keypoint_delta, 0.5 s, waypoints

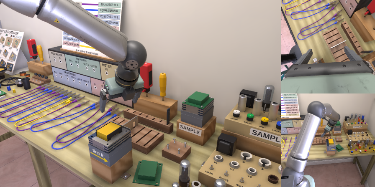R -84 365 725, -25 86 44, 87 0 50, 110. Camera 539, -1 41 91, 100 3 0

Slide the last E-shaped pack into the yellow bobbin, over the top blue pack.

R539565568499501439441500507
